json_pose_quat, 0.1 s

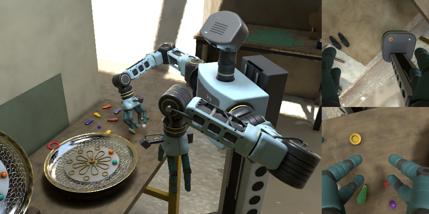R 328 -286 104, -25 36 -90, 81 59 1, 38, tips 19 -27 131, 19 27 131, -19 27 131, -19 -27 131. L 352 323 335, 0 0 -100, 0 -100 0, 112, tips 19 66 131, 19 -66 131, -19 -66 131, -19 66 131. Base. Camera 567 944 919, -24 -83 -50, -96 27 1
{"right": {"position": [0.328, -0.286, 0.104], "rotation": [0.200, -0.439, -0.869, -0.107], "gripper": 0.038, "thumb": [0.019, -0.027, 0.131], "index": [0.019, 0.027, 0.131], "middle": [-0.019, 0.027, 0.131], "ring": [-0.019, -0.027, 0.131]}, "left": {"position": [0.352, 0.323, 0.335], "rotation": [0.001, 1.000, 0.000, -0.002], "gripper": 0.112, "thumb": [0.019, 0.066, 0.131], "index": [0.019, -0.066, 0.131], "middle": [-0.019, -0.066, 0.131], "ring": [-0.019, 0.066, 0.131]}, "base": [0.000, 0.000, 0.000]}

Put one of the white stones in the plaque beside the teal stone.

{"right": {"position": [0.286, -0.354, 0.073], "rotation": [0.191, -0.535, -0.813, -0.126], "thumb": [0.019, -0.028, 0.131], "middle": [-0.019, 0.027, 0.130]}, "left": {"rotation": [0.000, 1.000, 0.000, -0.001]}}
